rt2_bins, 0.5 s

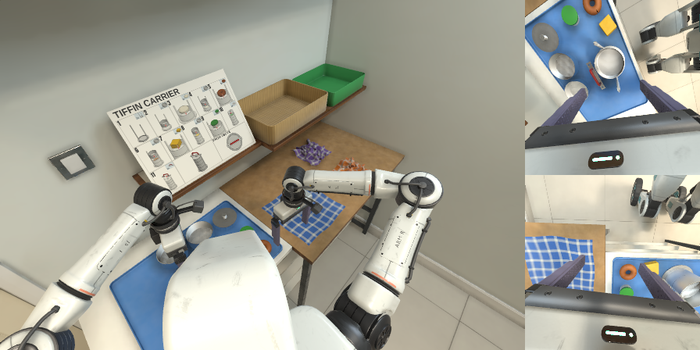R 379 -363 157, 0 0 -100, 0 100 0, 128. L 472 -20 254, 0 0 -100, -98 20 -1, 128. Base. Camera 38 -4 900, 59 -43 -69, -62 -78 -5

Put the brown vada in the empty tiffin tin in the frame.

0 128 128 128 128 128 128 0 139 197 126 122 128 175 0 128 128 128
